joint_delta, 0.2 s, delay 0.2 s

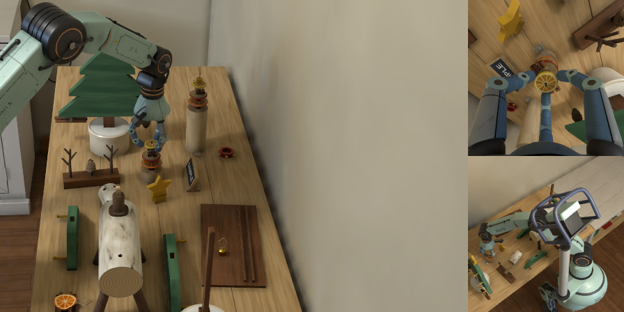R joints -41 38 79 -8 55 -74, 423 388 118, 0 1 -100, -49 87 0, 41, tips 0 -28 147, 25 14 146, -25 14 147. Torso joints 210. Base. Camera 312 -1148 1147, 18 80 -57, 98 -16 8

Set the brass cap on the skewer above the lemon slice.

R508486503502509489513t500494500i506503500m494503500 B500500500
